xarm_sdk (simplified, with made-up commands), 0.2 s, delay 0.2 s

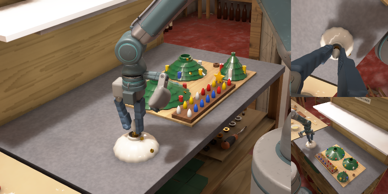R 397 305 79, 1 -1 -100, -88 -48 0, 20. Camera -447 891 690, 72 -53 -45, -61 -79 -6
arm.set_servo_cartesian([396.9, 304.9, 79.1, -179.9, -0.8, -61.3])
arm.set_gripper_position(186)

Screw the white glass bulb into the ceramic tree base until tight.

arm.set_servo_cartesian([396.9, 313.5, 78.5, -179.8, 0.0, -114.7])
arm.set_gripper_position(0)
